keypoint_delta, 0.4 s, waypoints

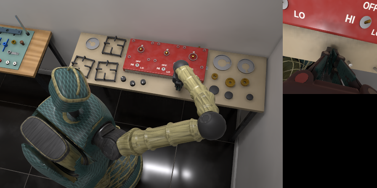R 110 1614 766, 0 100 0, 96 0 -29, 3. Base. Camera 2482, -7 91 41, 100 8 0

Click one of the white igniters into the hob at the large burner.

R530425568506500499497499501 B500500500
